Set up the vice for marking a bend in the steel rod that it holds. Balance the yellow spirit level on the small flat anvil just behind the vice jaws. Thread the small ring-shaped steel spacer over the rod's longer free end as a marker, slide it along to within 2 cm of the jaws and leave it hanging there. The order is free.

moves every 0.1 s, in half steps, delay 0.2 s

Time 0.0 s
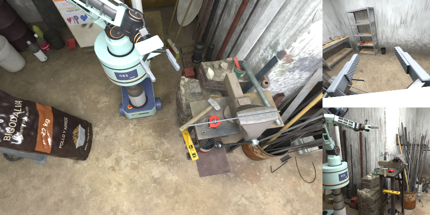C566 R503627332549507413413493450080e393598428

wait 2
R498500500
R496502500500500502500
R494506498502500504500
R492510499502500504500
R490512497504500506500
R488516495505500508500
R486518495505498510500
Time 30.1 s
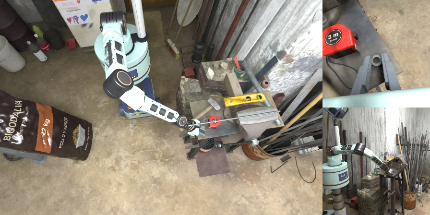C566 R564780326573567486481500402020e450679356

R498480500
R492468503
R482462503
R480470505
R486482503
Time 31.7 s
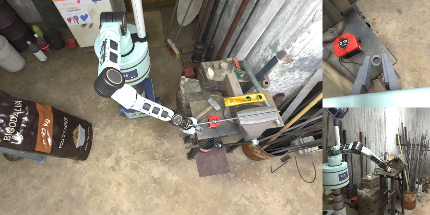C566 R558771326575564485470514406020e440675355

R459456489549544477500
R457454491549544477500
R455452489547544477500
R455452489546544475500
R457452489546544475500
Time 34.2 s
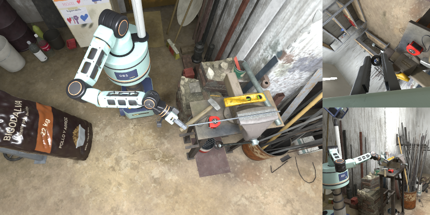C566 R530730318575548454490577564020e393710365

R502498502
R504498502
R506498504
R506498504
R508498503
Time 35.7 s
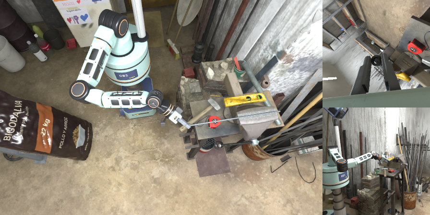C566 R535729319575548454490577564020e398710363

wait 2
R508500501
R522498504
R543498507
R561498510
R575500511
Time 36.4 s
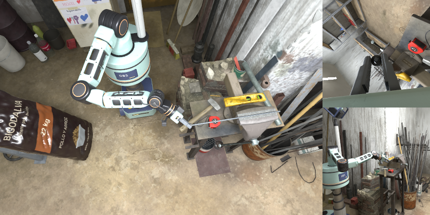C566 R538729319575548454490577564020e401710362

R581500515
R583500514
R583498514
R583498514
R585498514
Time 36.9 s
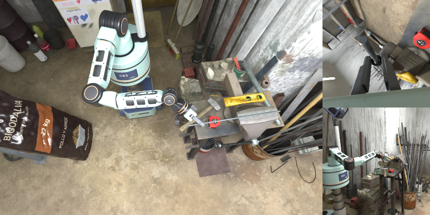C566 R556729322575548454490577564020e418710358

R585498514
R585498514
R583498514
R583498514
R581498515
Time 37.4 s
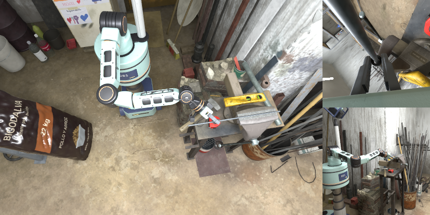C566 R574729325575548454490577564020e433708356

R577498515
R567498513
R555498510
R536498506
hold
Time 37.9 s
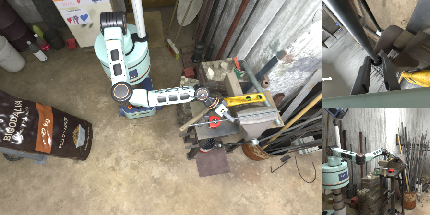C566 R592729328575548454490577564020e453705357

hold
hold
R500500502500500500522
hold
hold
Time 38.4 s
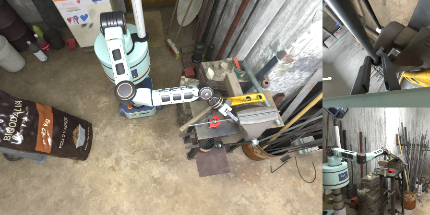C566 R594729328575548454490577564020e455704358

hold
hold
hold
R498498502
R493490511
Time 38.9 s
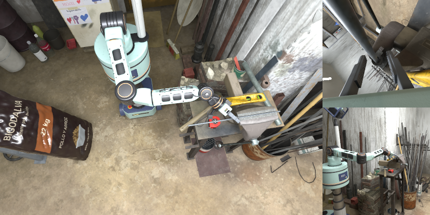C566 R595729328575548454490577564042e455704358

R483480519e486502497
R472466532
R463456539
R451444541
R445440542
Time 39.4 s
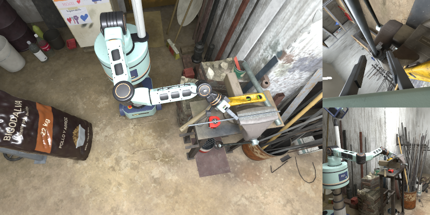C566 R591726332575548454490577564042e453704357

R445440540e453470489
R452446535e461478493
R462458529
R471468520
R483482511
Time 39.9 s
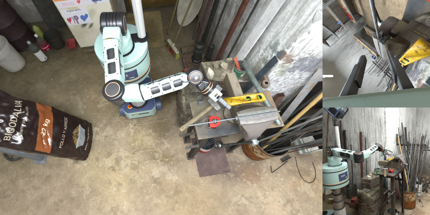C566 R579712341575548453491577563042e442698355

hold
hold
hold
R500498502
hold
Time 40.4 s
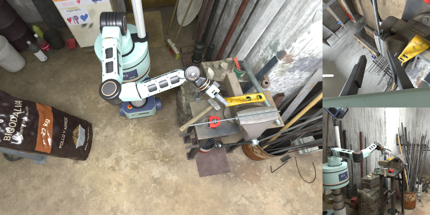C566 R577710342575548454490577564042e440696354

hold
hold
hold
hold
hold
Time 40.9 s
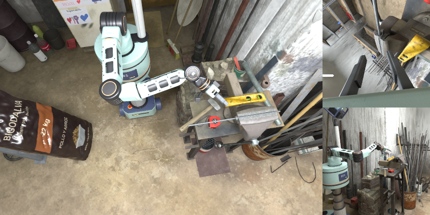C566 R577710343575548454490577564042e440696354

hold
hold
hold
hold
hold
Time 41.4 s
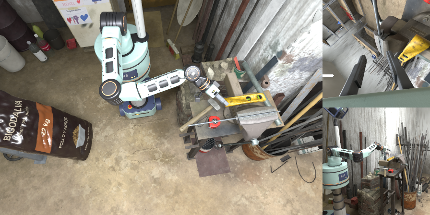C566 R577710343575548454490577564042e440696354

hold
hold
hold
hold
hold
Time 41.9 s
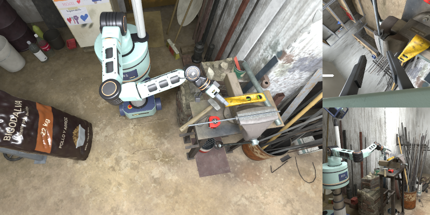C566 R577710343575548454490577564042e440696354

done
